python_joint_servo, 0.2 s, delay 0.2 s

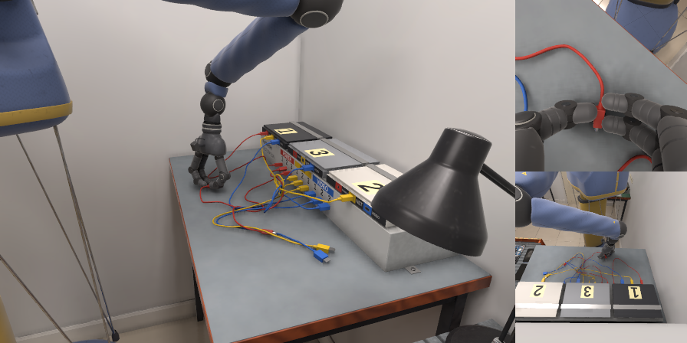R joints 83 40 -116 120 -69 -11 70, 510 -202 10, -16 -3 -99, -14 99 -1, 5, tips 0 -16 159, 15 10 160, -15 12 160. Torso joints 859. Camera -112 -1038 464, 66 66 -36, 70 -71 -1
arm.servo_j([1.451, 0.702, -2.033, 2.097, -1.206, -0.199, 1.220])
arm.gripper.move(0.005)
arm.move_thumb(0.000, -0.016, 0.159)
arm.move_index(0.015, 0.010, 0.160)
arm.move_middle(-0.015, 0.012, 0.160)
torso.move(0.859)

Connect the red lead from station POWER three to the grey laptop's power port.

arm.servo_j([1.457, 0.704, -2.029, 2.105, -1.213, -0.193, 1.226])
arm.gripper.move(0.000)
arm.move_thumb(0.000, 0.009, 0.141)
arm.move_index(0.015, -0.010, 0.147)
arm.move_middle(-0.015, -0.009, 0.147)
